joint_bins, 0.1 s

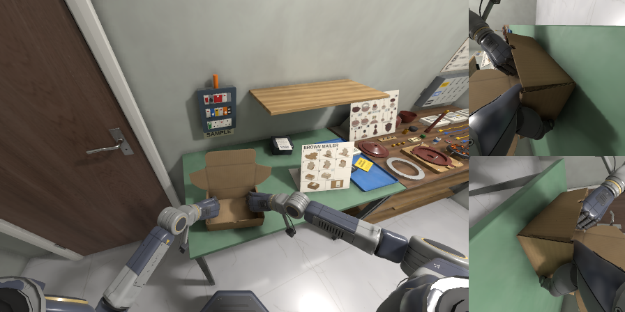R joints 58 57 -112 95 58 -26 -68, 497 -102 23, 68 -1 -73, -11 99 -12, 13, tips 14 35 124, 21 65 125, 4 59 125, -12 59 121, -27 61 109. L joints -93 -20 71 104 -150 50 103, 467 113 23, 65 18 -74, -14 98 12, 8, tips 13 -36 124, 21 -61 124, 4 -57 125, -13 -56 122, -28 -59 109. Torso joints 582. Base. Head 0 43. Camera 110 -2 669, 73 0 -68, 0 -100 0

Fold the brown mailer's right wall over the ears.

128 128 128 128 128 128 128 1 128 125 128 128 127 128 128 128 128 127 129 128 128 129 128 129 128 126 129 126 128 129 0 127 130 129 128 128 128 128 127 128 128 127 129 128 128 128 128 128 128 128 128 128
